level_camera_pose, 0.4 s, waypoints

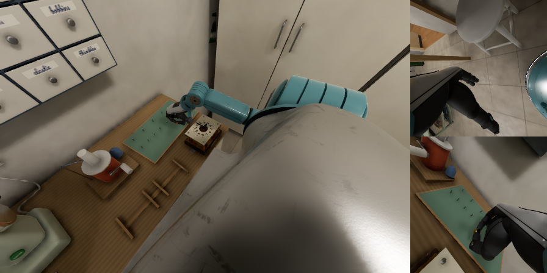R -132 510 420, -3 100 2, -93 -3 36, 2, tips 18 34 106, 18 57 108, 6 45 63. L -203 752 -303, 58 77 -27, 81 -52 28, 96, tips 15 12 123, 21 -106 124, 4 -106 125. Base. Camera 1363, 0 83 56, 100 0 0
R467627355497600502407497536002t500500500i500500500m500500500 L449688174558577473581448528096t500500500i500500500m500500500 B500500500

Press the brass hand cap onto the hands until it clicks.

R489619351496600500401496514000t501504498i501494497
